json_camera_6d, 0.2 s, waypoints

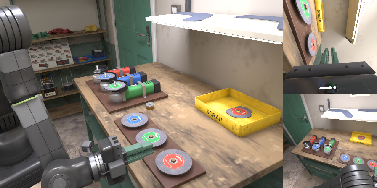R 17 143 584, 92 -24 32, -11 -92 -38, 8. Base. Camera 474, -7 -91 -42
{"arm": {"position": [0.017, 0.143, 0.584], "rotation": [-0.385, -0.312, 0.868, -0.109, -0.919, -0.379], "gripper": 0.008}, "base": [0.000, 0.000, 0.000]}

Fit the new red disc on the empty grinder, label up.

{"arm": {"position": [0.005, 0.154, 0.576], "rotation": [-0.436, -0.345, 0.831, -0.067, -0.909, -0.412], "gripper": 0.009}, "base": [0.000, 0.000, 0.000]}
